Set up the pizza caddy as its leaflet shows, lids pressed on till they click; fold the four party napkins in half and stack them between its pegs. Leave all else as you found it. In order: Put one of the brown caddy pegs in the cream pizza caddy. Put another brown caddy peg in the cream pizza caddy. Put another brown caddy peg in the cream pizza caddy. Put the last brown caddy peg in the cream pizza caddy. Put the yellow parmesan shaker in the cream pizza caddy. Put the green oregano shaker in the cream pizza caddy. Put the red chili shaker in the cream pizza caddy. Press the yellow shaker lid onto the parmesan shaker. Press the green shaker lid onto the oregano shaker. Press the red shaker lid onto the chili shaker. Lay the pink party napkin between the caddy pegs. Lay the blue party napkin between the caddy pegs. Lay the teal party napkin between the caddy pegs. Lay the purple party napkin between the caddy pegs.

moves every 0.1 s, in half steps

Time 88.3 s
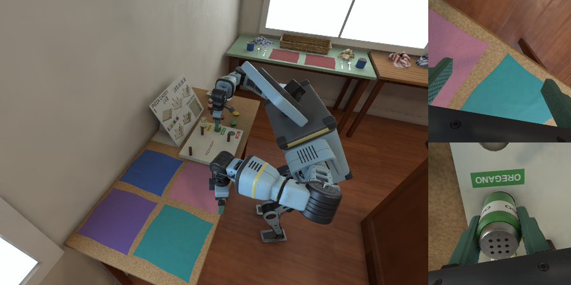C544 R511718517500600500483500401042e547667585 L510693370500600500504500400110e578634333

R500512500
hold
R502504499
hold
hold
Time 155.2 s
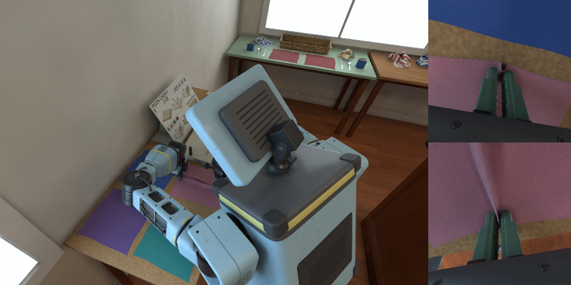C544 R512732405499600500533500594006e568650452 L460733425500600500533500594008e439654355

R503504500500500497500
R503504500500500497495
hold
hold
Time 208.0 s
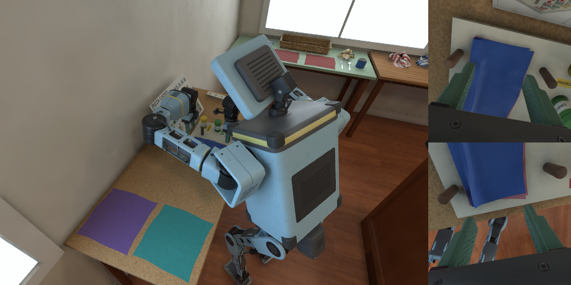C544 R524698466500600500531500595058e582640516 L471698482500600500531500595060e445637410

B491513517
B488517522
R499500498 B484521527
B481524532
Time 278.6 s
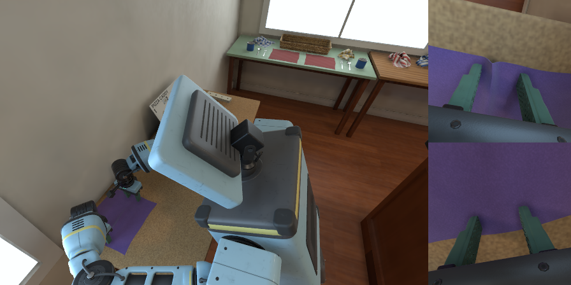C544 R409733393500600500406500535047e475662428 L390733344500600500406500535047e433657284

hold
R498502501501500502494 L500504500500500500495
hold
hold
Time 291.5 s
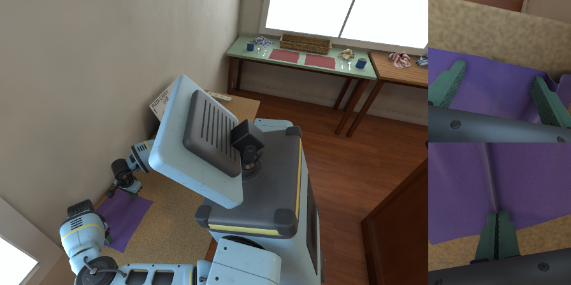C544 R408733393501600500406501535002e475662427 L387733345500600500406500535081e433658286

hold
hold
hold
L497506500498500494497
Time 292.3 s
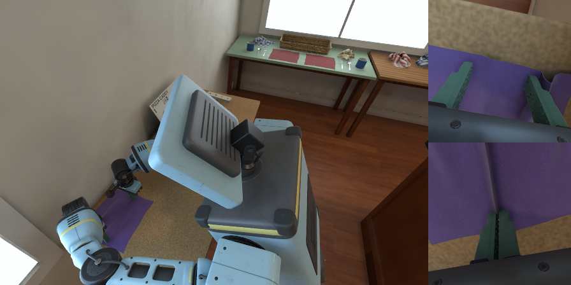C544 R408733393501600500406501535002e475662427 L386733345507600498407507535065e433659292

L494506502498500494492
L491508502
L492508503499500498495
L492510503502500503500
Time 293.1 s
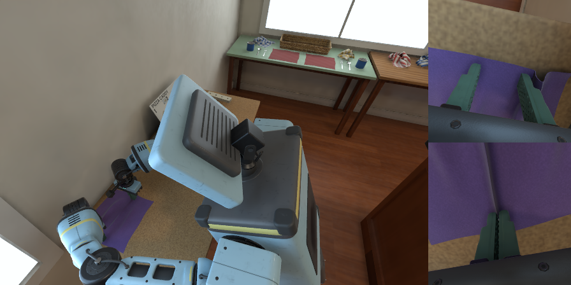C544 R408733393501600500406501535002e475662427 L383733346501600499406501535047e433658292

L505508496501500502496
L508508497
L508508497499500498495
L508508497
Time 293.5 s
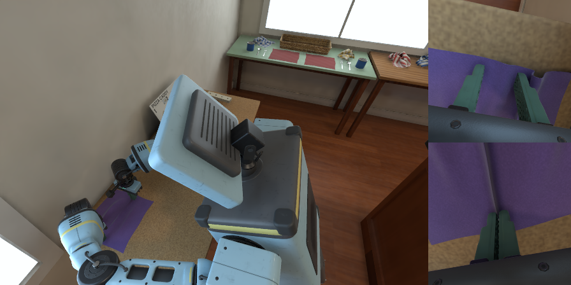C544 R408733393501600500406501535002e475662427 L384734346500600500406500535038e433658290

L506508498499500498495
L508508497
L508508497
hold
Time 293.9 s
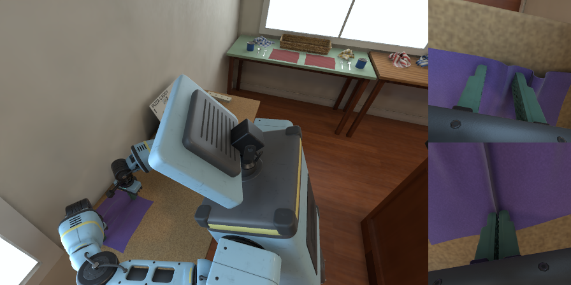C544 R408733393501600500406501535002e475662427 L385733345500600500406500535033e433658289

hold
hold
L503506498500500497500
L502504499500500497496
hold
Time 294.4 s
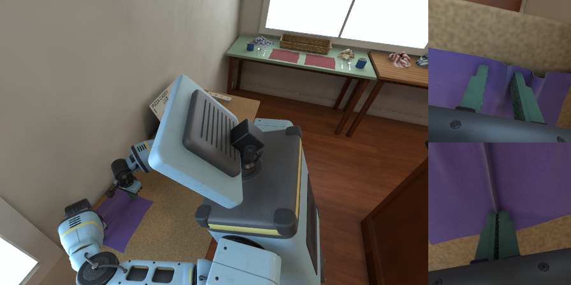C544 R408733393501600500406501535002e475662427 L385733345500600500406500535029e433658289

L500504500
hold
hold
L502504499499500498497
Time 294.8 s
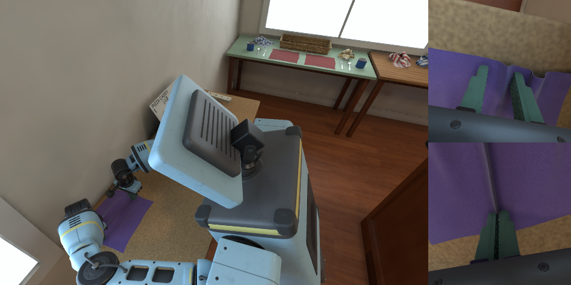C544 R408733393501600500406501535002e475662427 L385733345501600500406501535026e433658289

hold
hold
L502504499500500500496
hold
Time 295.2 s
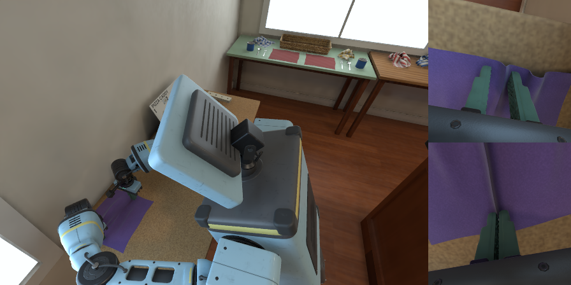C544 R408733393501600500406501535002e475662427 L385733345500600500406500535023e433658289

hold
hold
L502504499499500498497
hold
L500504500499500498497
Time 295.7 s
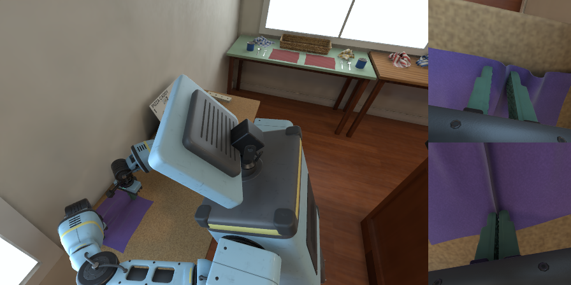C544 R408733393501600500406501535002e475662427 L385733345500600500406500535020e433658289

hold
L502504499500500500497
hold
hold
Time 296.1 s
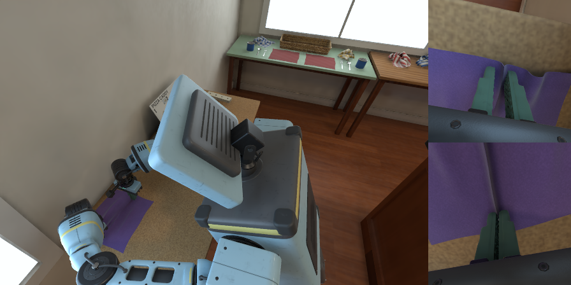C544 R408733393501600500406501535002e475662427 L385733345500600500406500535014e433658289

hold
L502504499499500498497
L502504499499500498496
hold
hold
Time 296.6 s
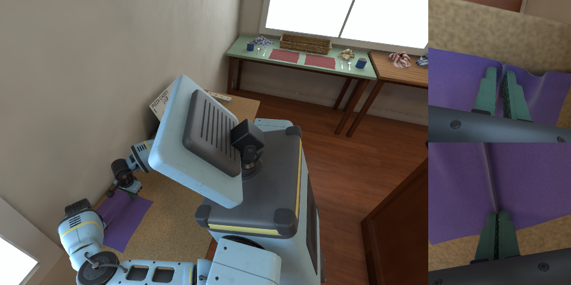C544 R408733393501600500406501535002e475662427 L385733345500600500406501535010e433658289

L500504500500500500495
L500504500500500500495
hold
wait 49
R498498501500502500500 L502498499499502498500
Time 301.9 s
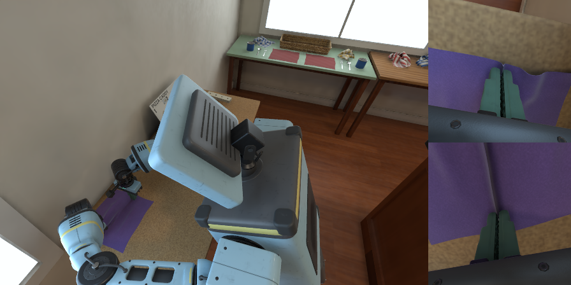C544 R408733393501600500407501536002e475662427 L385733345500600500406500535002e433658289

R498492501500504500500 L502492499500506500500
R498478501500506500500 L501480502500508500500
R500466500501510502500 L501468502500508500500
R500458497501510502500 L500458503501508502500
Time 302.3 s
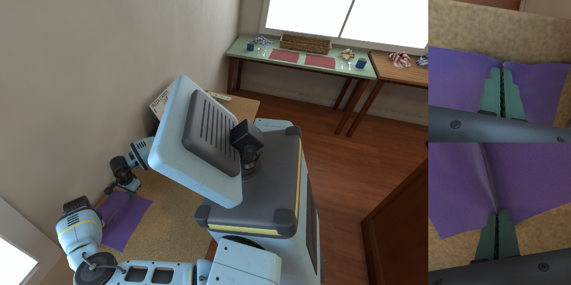C544 R408727393500600500409500541002e475660428 L385728345500600500408500540002e432656288

R499450498498508501500 L500450500501508502500
R500442500500504500500 L499440498500506500500
R500436500 L500436500e498462494
R500432500 L500432500
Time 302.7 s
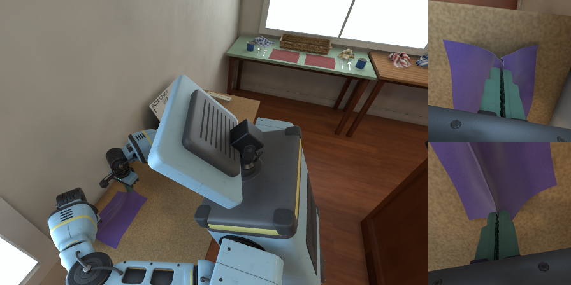C544 R408714392500600500410500543002e475653430 L385715346500600500410500544002e432649286

R500432500 L502432499
R505432496500504500500e503458508 L503432500500502500500
R514436495500506500500e505458514 L504434502500506500500
R530442493499512498500 L510442503499512498500
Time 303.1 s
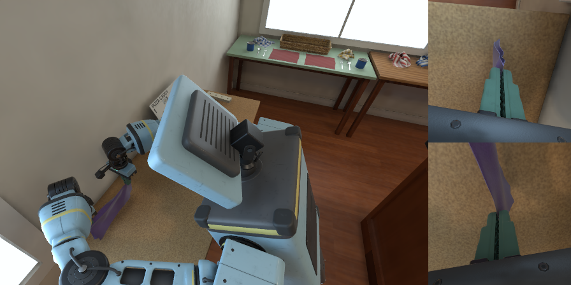C544 R410699392500600500411500546002e475644433 L386700346500600500411500546002e432641284

R546450488499518498500 L516452505499518498500
R553454484500522500500 L519456506500520500500
R554458482499524498500 L519458506500522500500e504472495
R556462481499524498500 L523462508500524500500
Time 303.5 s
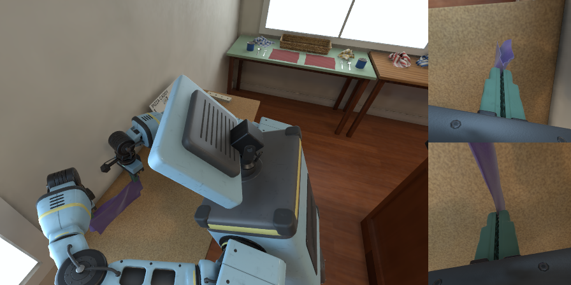C544 R422689389500600500420500560002e479638440 L390690347500600500420500560002e433636283

R556468481499524498500 L524466509500524500500
R557478480499524498500 L524476509499524498500
R556484478499524498500 L526482511499524498500
R558486477500526500500 L527486513500526500500
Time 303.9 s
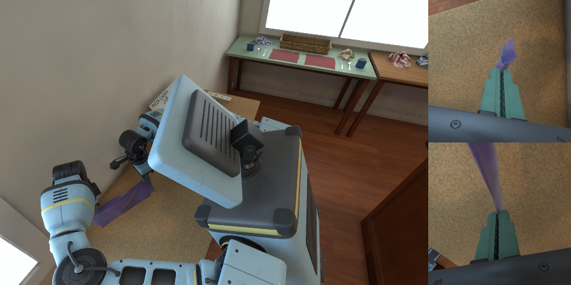C544 R435684384500600500433500574002e482635445 L396685349500600499433500574002e433633283

R557486476500526500500 L527486513502526499500
R555486474499526498500 L528486511502526499500
R554486475500526497500 L529488513500524500500
R554488475500526497500 L531488515500524500500
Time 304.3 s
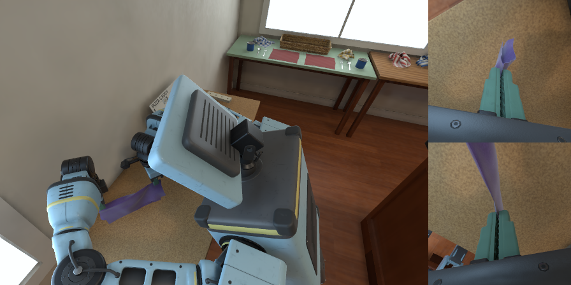C544 R447681379500600500449500586002e484632447 L402682352500600500448500586002e433632282

R553488474500524500500 L531488515500526500500
R548488477500522500500 L527488513499522498500e502488506
R540488480499520498500e502482496 L524488512499520498500
R531492482499516498500 L523492511500516500500
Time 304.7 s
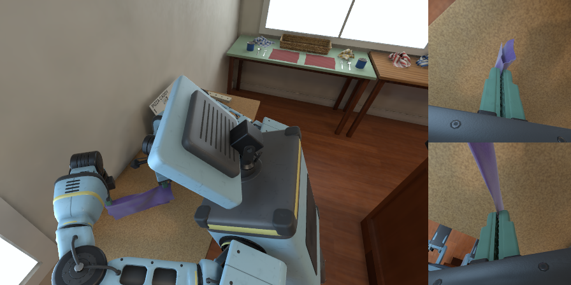C544 R457678374500600500464500593002e484629447 L408679355500600500464500593002e434630283

R524492485500512500500 L519492509500512500500
R519496489500510500500 L512496506500510500500
R512496493500506500500 L506496505
L504500502500502500500
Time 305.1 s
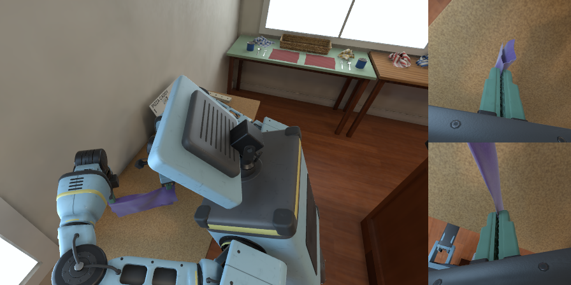C544 R460677372500600500469500595002e484627446 L411678356500600500469500595002e434629284

hold
L500500500
R500502500500502500500
hold
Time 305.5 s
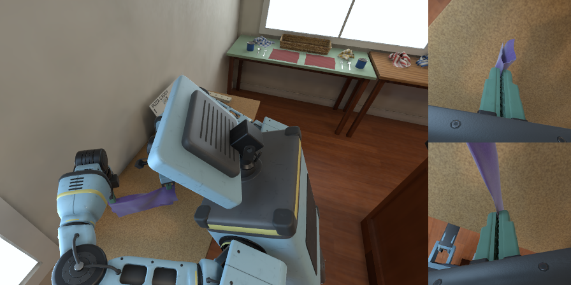C544 R461677372500600500470500595002e484627446 L411678356500600500469500595002e434629284

hold
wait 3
B500499498
B501495493
B501490485
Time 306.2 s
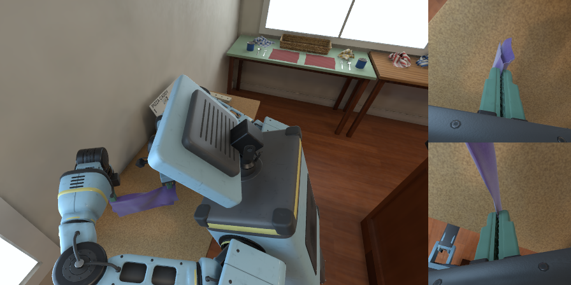C544 R461677374500600500471500596002e485627447 L411678359500600500471500596002e433629286

B502485478
B502481471
B502477465
B502473459
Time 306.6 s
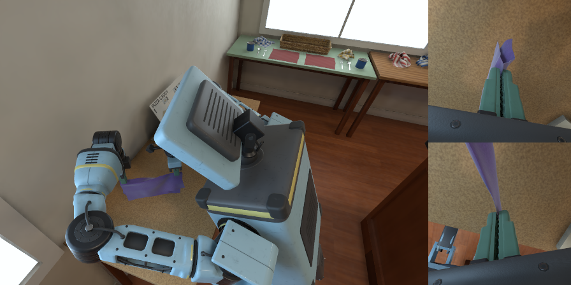C544 R467677392500600500481500598002e497627460 L416678382500600500480500598002e431629304

B503470455
B503467451
B503465448
B503464445
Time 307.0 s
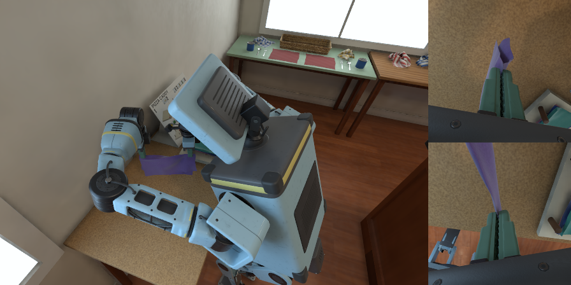C544 R480678419500600500496500600002e519627481 L428678417500600500495500600002e431629336

B503464445
B503464445
B503465446
B503466448
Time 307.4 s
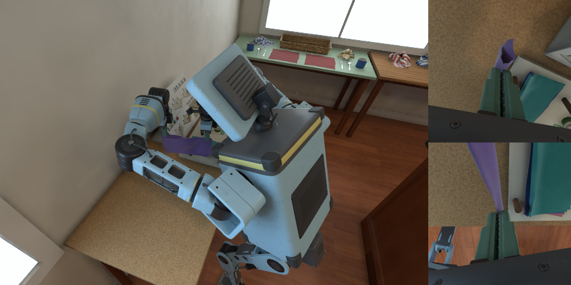C544 R498678445500600500513500599002e547627500 L446678452500600500512500599002e436629372

B503468451
B503470455
B502473460
B502477465
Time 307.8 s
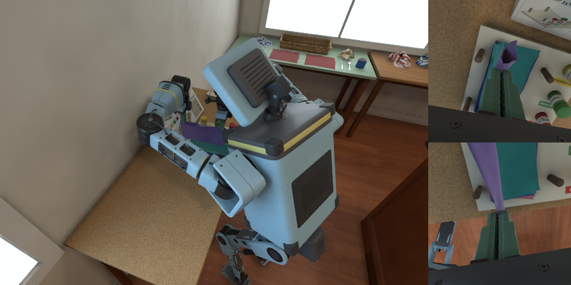C544 R514678462500600500525500597002e573627511 L464678474500600500524501597002e445629400

B502482471
B502486478
B501490486
B501495493
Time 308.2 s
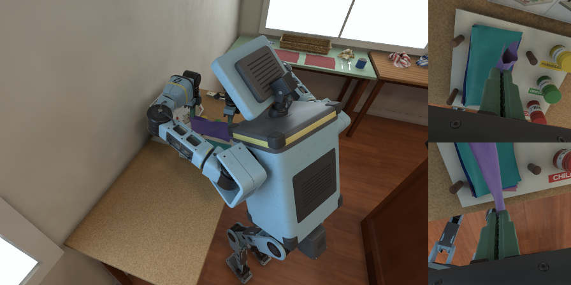C544 R524678470500600500532500595002e587627516 L475678487500600500531500595002e451629414

L499500498
hold
hold
hold
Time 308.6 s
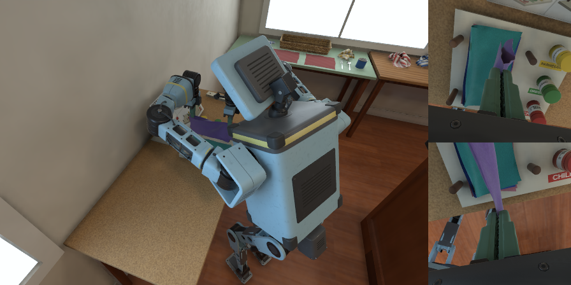C544 R524677470500600500532500595002e587627516 L475678487500600500531500595002e451629415

hold
hold
hold
hold
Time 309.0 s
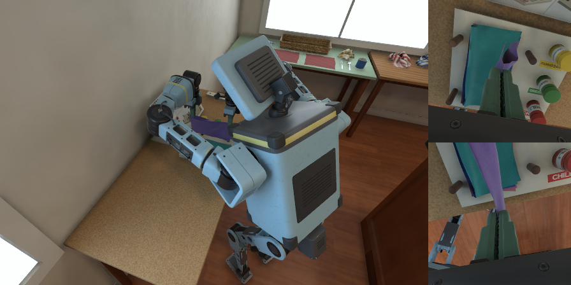C544 R525677470500600500532500595002e587627516 L475678487500600500531500595002e451629415

hold
hold
hold
hold
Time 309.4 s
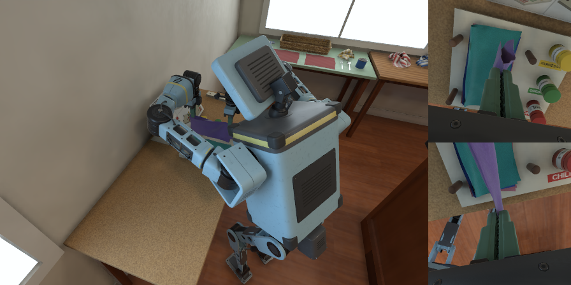C544 R525677471500600500532500595002e587627516 L475678487500600500531500595002e451629415

hold
hold
hold
hold
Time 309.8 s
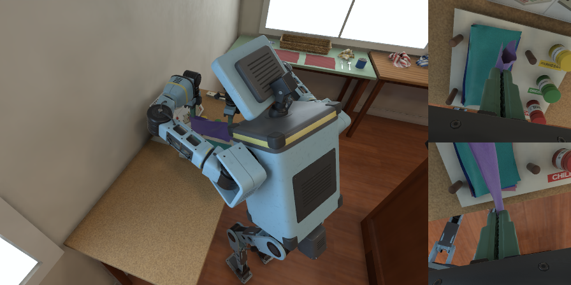C544 R525677471500600500532500595002e587627516 L475678487500600500531500595002e451629415

hold
hold
hold
hold
hold
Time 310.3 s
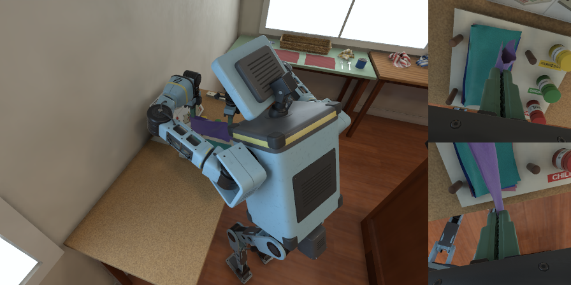C544 R525677471500600500532500595002e587627516 L475678487500600500531500595002e451629415

hold
hold
hold
hold
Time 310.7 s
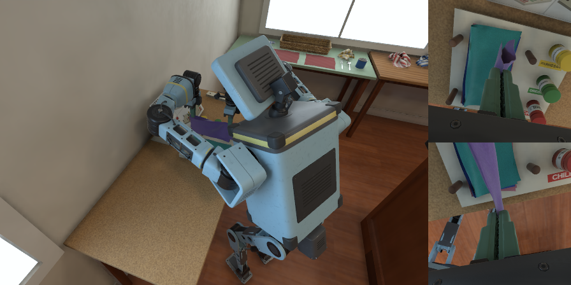C544 R525677471500600500532500595002e587627516 L475678487500600500531500595002e451629415

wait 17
R501504504 L501504504
R502508509502500499500 L502506509502500499500
R505512514 L504512512
R506516518503500498500 L505516516504500499500
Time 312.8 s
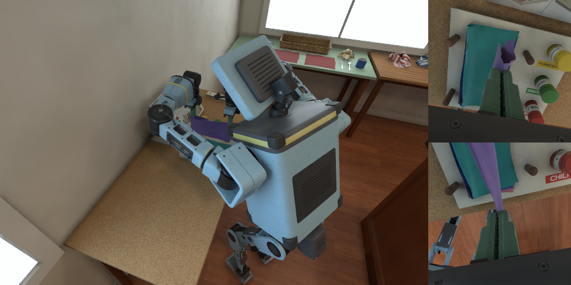C544 R525679472500600501532499595002e588628517 L475679488500600501531499595002e451630416

R506522525504500499500 L506520525504500499500
R506528528506500498500 L507524530506500498500
R507534530506500498500 L509532528506500498500
R507538527506500498500 L506536525508500497500
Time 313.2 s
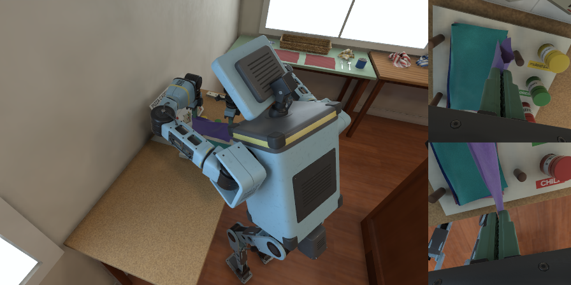C544 R526685478502600505532495595002e590631518 L477685495501600505531495595002e453634419

R505538516506500498500 L503538515508500497500
R501538504506500498500 L501536504508502497500
R498536497508500497500 L498536494508500497500
R499534496510500497500 L494536489509500498500e481514477
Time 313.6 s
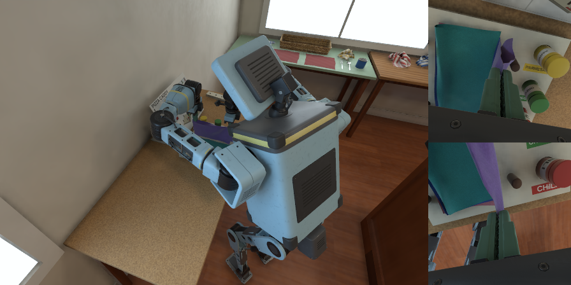C544 R527694480504599510531490594002e588634518 L477694496504599510531489594002e451639418

R499528496509500498500 L495534486510500497500
R499522496508500497500 L495530484509500496500
R497522490509500496500 L495530479509500496500
R494526485510500497500 L492530479510500497500
